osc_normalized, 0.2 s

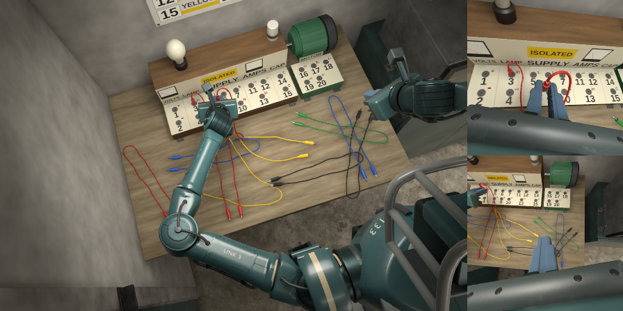R 400 -41 1260, 53 8 -84, 26 -96 8, 0. L 640 286 1021, 72 -13 -68, -20 -98 -3, 11. Base. Camera 80 329 2051, 34 -3 -94, -30 -95 -8

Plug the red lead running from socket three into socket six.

[0.000, 0.000, 0.000, 0.000, 0.000, 0.000, 1.00, 0.261, -0.078, -0.135, -0.042, -0.033, 0.010, 0.99, 0.000, 0.000, 0.000]
